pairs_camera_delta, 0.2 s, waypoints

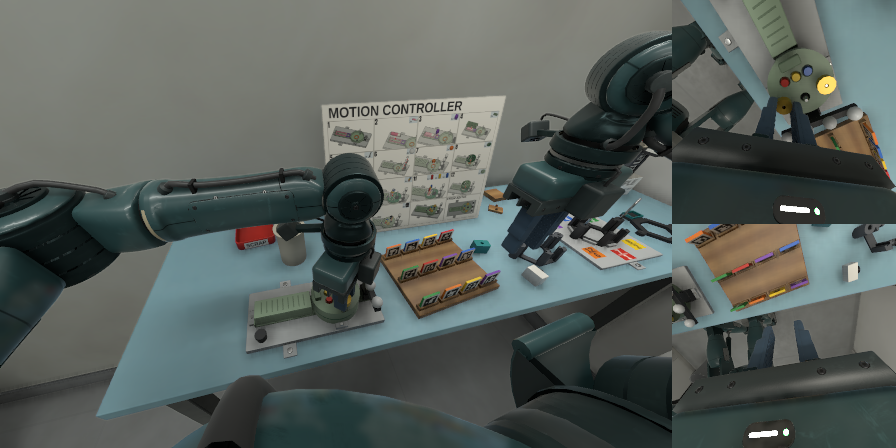R 277 26 341, 1 77 64, 97 -15 17, 28. L 15 120 385, -1 77 64, 47 -57 68, 20. Base. Head -19 40. Camera 413, 0 -76 -64

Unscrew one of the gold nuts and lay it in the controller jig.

R: position x=+0 y=+0 z=+0 | L: position x=+0 y=-14 z=-13 rotation rx=+0.0 ry=+0.8 rz=+0.6 grip=-20 | base forward=+0 left=+0 turn_left=+0.0
